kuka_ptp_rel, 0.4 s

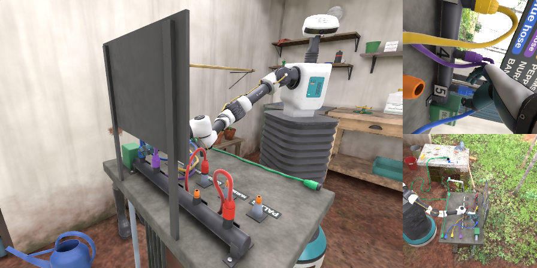R joints 17 56 48 -25 -41 21, 356 -864 103, -36 -83 -43, 88 -46 14, 43, tips 15 18 124, 23 76 125, 7 76 125, -10 40 66, -21 39 59. Torso joints 337. Base. Camera 1010 -754 358, -95 13 -29, 13 99 2

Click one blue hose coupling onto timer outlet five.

PTP_REL {A1 -9.38, A2 6.90, A3 26.11, A4 16.94, A5 -21.00, A6 1.31}
GRIP(46.9)
SET_index({index_x 0.0, index_y 1.1, index_z 0.0})
